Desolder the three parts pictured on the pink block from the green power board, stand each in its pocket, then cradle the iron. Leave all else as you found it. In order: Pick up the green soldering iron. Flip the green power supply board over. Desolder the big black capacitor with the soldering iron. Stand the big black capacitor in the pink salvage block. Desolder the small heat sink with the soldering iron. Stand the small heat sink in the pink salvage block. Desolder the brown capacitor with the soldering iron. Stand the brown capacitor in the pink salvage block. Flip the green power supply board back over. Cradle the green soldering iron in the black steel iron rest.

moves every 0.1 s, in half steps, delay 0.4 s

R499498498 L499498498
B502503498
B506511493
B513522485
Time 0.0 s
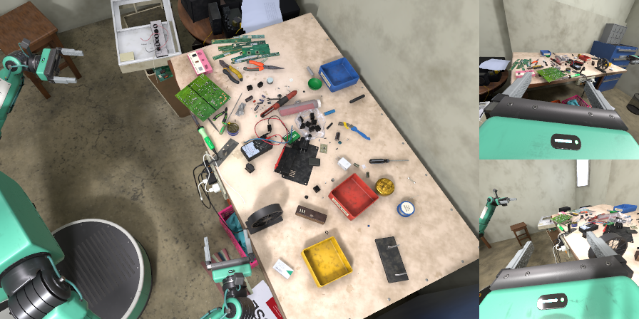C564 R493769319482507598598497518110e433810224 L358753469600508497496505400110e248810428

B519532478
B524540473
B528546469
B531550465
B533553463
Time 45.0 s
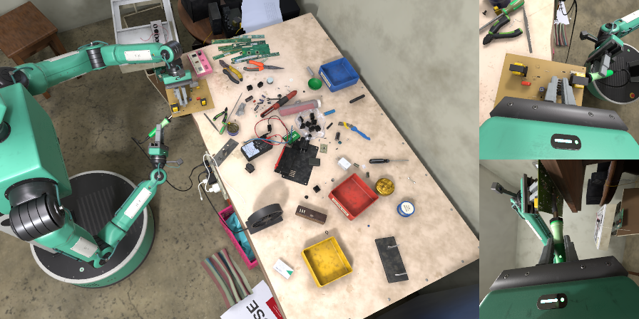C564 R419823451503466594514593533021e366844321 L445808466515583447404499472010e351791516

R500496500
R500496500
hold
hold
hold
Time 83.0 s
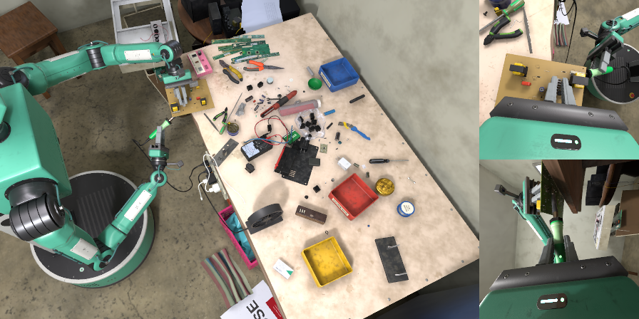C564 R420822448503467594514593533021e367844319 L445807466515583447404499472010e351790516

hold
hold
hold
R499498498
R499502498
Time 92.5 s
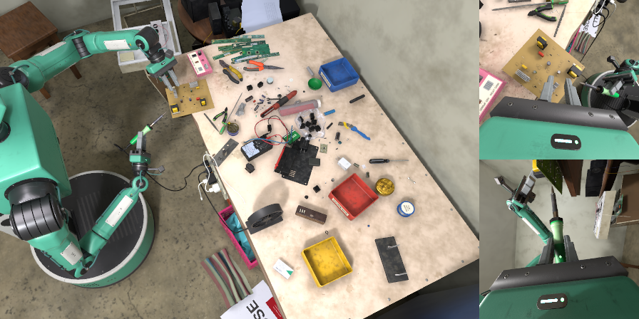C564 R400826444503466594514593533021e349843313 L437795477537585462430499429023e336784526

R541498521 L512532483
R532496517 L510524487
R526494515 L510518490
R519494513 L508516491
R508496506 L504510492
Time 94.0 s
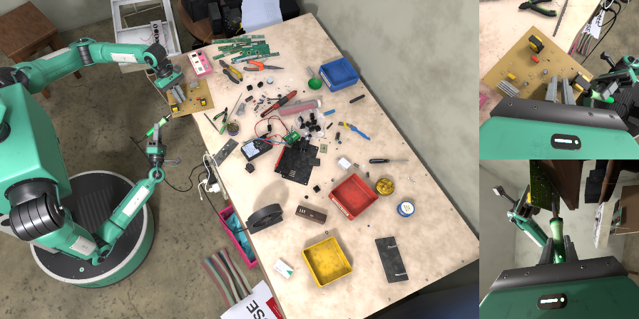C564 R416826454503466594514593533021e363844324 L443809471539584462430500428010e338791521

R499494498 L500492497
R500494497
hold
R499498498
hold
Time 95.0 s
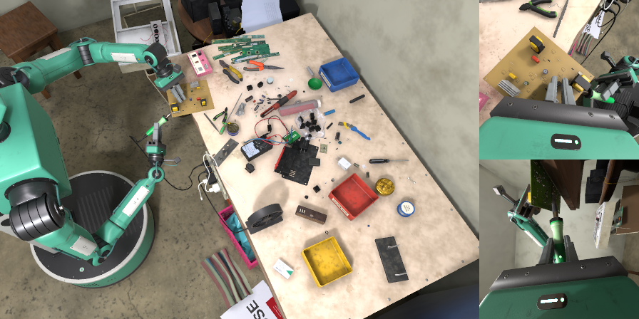C564 R416825454503466594514593533021e364844323 L443808471539584462430499428009e338791521

R500492500
R499494498500500500500
R500494497
hold
R499496498
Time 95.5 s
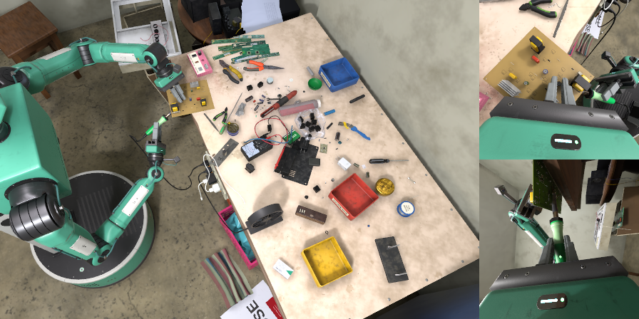C564 R416823454504466594514593533021e364844324 L443808471539584462430499428009e339791521

hold
hold
hold
L499498498
hold
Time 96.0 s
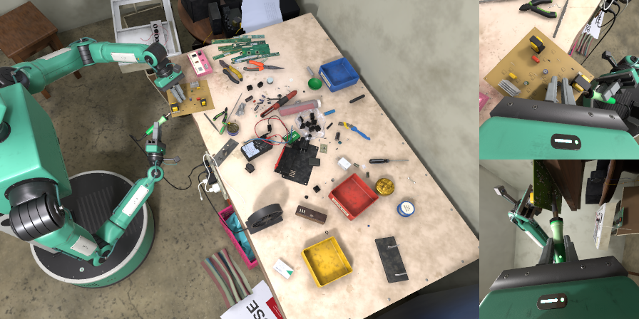C564 R416823454504467594514594533021e365844323 L443808471539584462430499428009e339791521

hold
hold
hold
hold
hold
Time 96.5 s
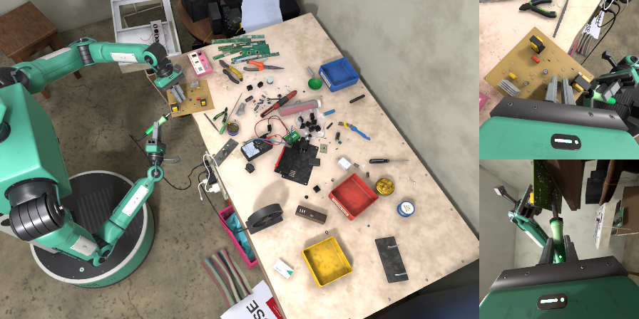C564 R416823454504467594514594533021e364844323 L443808471539584462430499428009e338791521

hold
hold
hold
hold
hold
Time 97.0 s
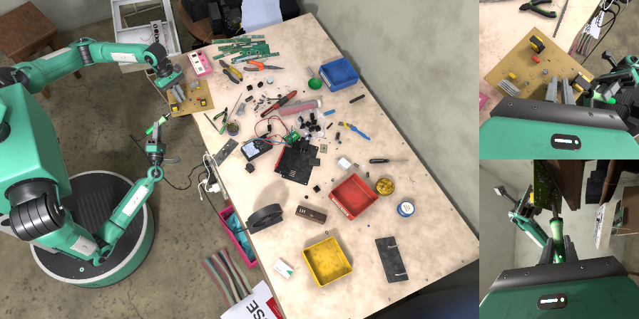C564 R416823454504467594514594532021e365844323 L443808471539584462430499428009e338791521

hold
hold
hold
hold
hold
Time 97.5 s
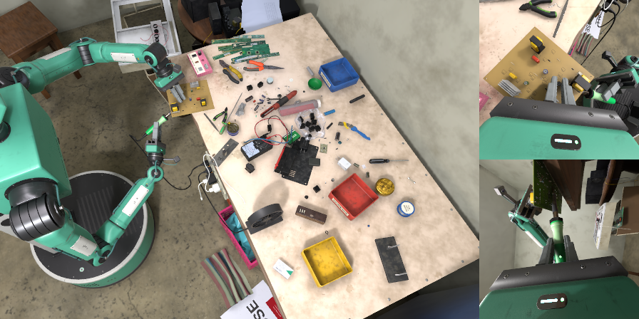C564 R416823454504467594514594532021e365844323 L443808471539584462430499428009e338791521

hold
hold
hold
hold
hold
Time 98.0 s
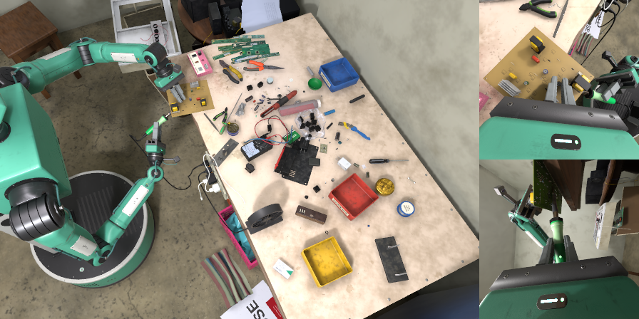C564 R416823454504467594514594532021e365844323 L443808471539584462430499428009e338791521

hold
hold
hold
hold
hold
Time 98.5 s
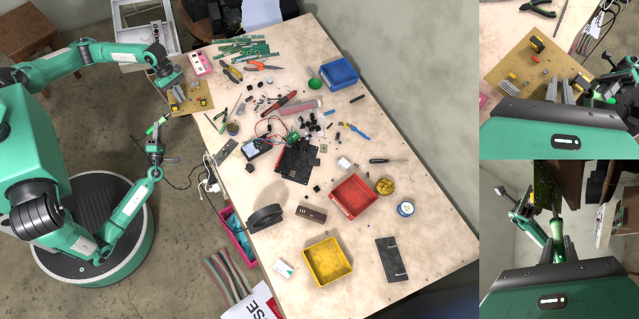C564 R416823454504467594514594532021e365844323 L443808471539584462430499428009e338791521

hold
hold
hold
hold
hold
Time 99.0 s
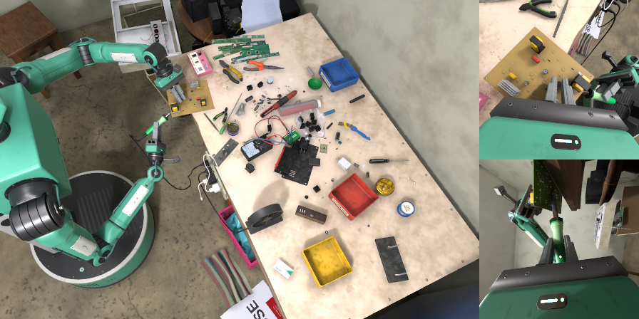C564 R416823454504467594514594532021e365844323 L443808471539584462430499428009e338791521

hold
R499500498
R499502498
hold
R500500500
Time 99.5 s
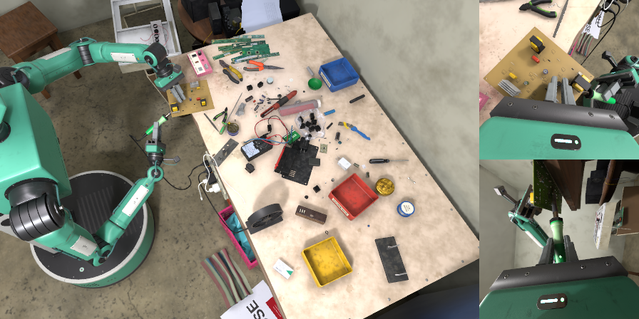C564 R416823454504467594514594532021e365844323 L443808471539584462430499428009e338791521

R500498500
R500494500
R500492500
hold
R499494498
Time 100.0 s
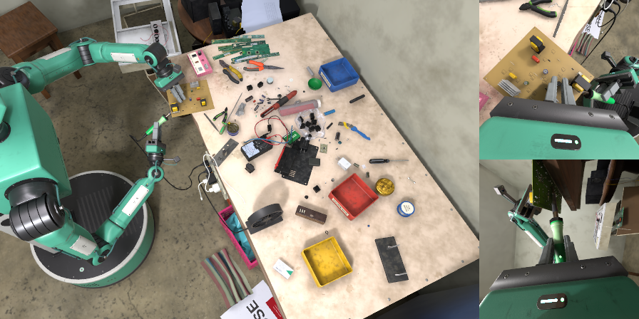C564 R416824454503466594514593533021e364844324 L443809471539584462430500428009e338791521

hold
hold
hold
hold
hold
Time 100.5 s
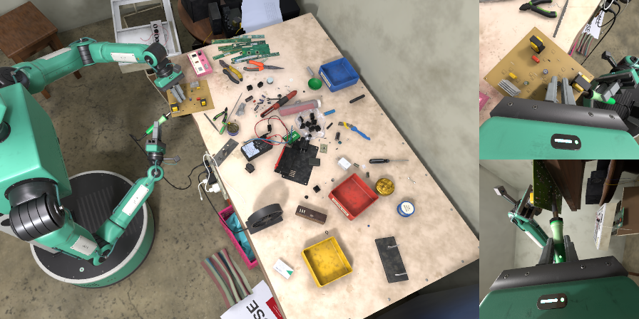C564 R416823455504467594514594533021e365844324 L443808471539584462430500428009e338791521

hold
hold
hold
hold
hold
